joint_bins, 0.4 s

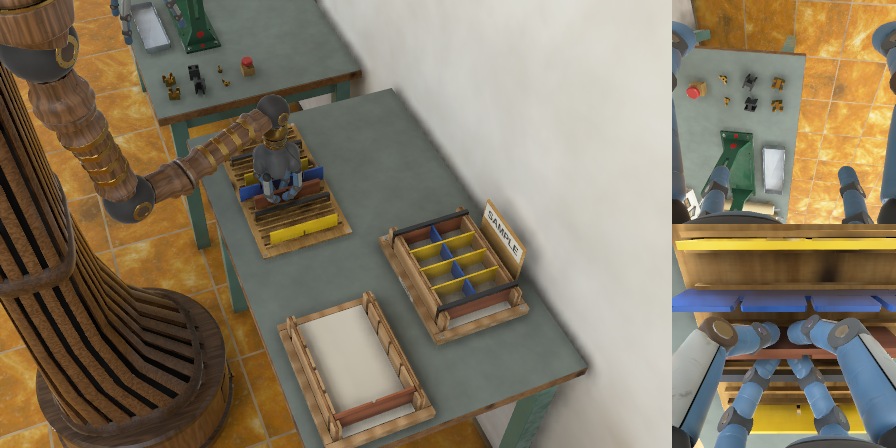R joints -46 5 22 90 -2 -95 68, 524 -21 45, 0 0 -100, 72 -70 0, 19, tips 0 -20 179, 19 -1 179, -1 19 180, -20 1 180. L joints -51 -54 74 130 53 -98 51, 324 559 281, 8 -1 -100, -65 -76 -4, 195, tips 0 110 179, 110 0 179, 0 -110 179, -110 0 179. Torso joints 646. Base. Camera 183 -1350 1487, 23 61 -76, 94 -35 0

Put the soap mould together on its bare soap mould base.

128 128 128 128 128 128 128 0 128 135 124 118 129 122 129 118 122 139 127 121 128 128 128 128 128 128 128 255 128 128 128 128 128 128 128 128 128 128 128 128 128 128 128 128
